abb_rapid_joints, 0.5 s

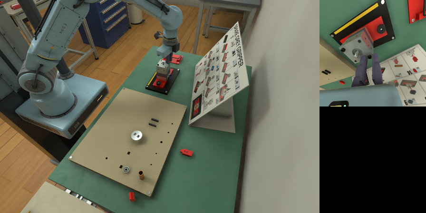R joints -35 38 12 90 -25 61 48, 473 376 95, 0 0 -100, 25 97 0, 13. Torso joints 523. Base. Camera 712 -303 602, -26 58 -77, 92 38 -2
MoveAbsJ [-34.9,38.3,11.5,90.3,-25.3,60.9,47.7], vmax, fine, tool0;
g_MoveTo 13.1;
Set_torso [522.7];
Set_base [0.0,0.0,0.0];

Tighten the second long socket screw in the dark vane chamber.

MoveAbsJ [-25.7,39.6,26.4,91.6,-37.9,62.9,-1.6], vmax, fine, tool0;
Set_torso [521.6];
Set_base [0.0,-0.2,0.0];
